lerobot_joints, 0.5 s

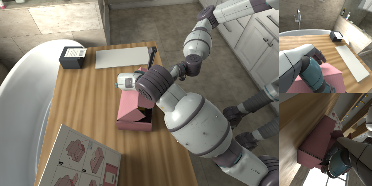R joints 50 45 -60 120 -38 -47 -1, 722 -122 103, 92 -37 -7, 38 92 4, 0, tips 22 44 153, 30 61 154, 7 64 152. L joints 71 23 -42 94 64 -75 54, 756 -70 175, -34 -61 -72, -94 21 26, 88, tips 24 -2 153, 30 -111 155, 6 -111 154. Torso joints 496. Base. Camera 798 406 723, -7 -59 -81, -99 14 -2
{"right_j1.pos": 50.0, "right_j2.pos": 44.8, "right_j3.pos": -60.1, "right_j4.pos": 119.7, "right_j5.pos": -38.2, "right_j6.pos": -47.5, "right_j7.pos": -1.3, "right_grip.pos": 0, "right_thumb_x.pos": 22.1, "right_thumb_y.pos": 43.6, "right_thumb_z.pos": 152.9, "right_index_x.pos": 29.9, "right_index_y.pos": 61.2, "right_index_z.pos": 153.7, "right_middle_x.pos": 6.6, "right_middle_y.pos": 63.7, "right_middle_z.pos": 151.5, "left_j1.pos": 71.1, "left_j2.pos": 23.0, "left_j3.pos": -42.0, "left_j4.pos": 93.7, "left_j5.pos": 64.5, "left_j6.pos": -74.7, "left_j7.pos": 53.6, "left_grip.pos": 74, "left_thumb_x.pos": 23.6, "left_thumb_y.pos": -2.5, "left_thumb_z.pos": 152.9, "left_index_x.pos": 29.7, "left_index_y.pos": -110.7, "left_index_z.pos": 154.9, "left_middle_x.pos": 5.8, "left_middle_y.pos": -111.4, "left_middle_z.pos": 154.4, "t1.pos": 495.7, "forward.pos": 0.0, "left.pos": 0.0, "turn_left.pos": 0.0}

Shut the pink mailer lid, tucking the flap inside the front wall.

{"right_j1.pos": 50.0, "right_j2.pos": 44.8, "right_j3.pos": -60.1, "right_j4.pos": 119.7, "right_j5.pos": -38.1, "right_j6.pos": -47.6, "right_j7.pos": -1.5, "right_grip.pos": 0, "right_thumb_x.pos": 20.5, "right_thumb_y.pos": 61.9, "right_thumb_z.pos": 146.2, "right_index_x.pos": 29.1, "right_index_y.pos": 50.6, "right_index_z.pos": 149.0, "right_middle_x.pos": 6.8, "right_middle_y.pos": 59.2, "right_middle_z.pos": 149.1, "left_j1.pos": 71.1, "left_j2.pos": 22.6, "left_j3.pos": -42.4, "left_j4.pos": 92.5, "left_j5.pos": 64.7, "left_j6.pos": -75.2, "left_j7.pos": 53.6, "left_grip.pos": 62, "left_thumb_x.pos": 18.5, "left_thumb_y.pos": -6.7, "left_thumb_z.pos": 153.6, "left_index_x.pos": 29.6, "left_index_y.pos": -110.9, "left_index_z.pos": 154.9, "left_middle_x.pos": 5.9, "left_middle_y.pos": -111.3, "left_middle_z.pos": 154.9, "t1.pos": 495.7, "forward.pos": -0.1, "left.pos": 0.0, "turn_left.pos": 0.0}
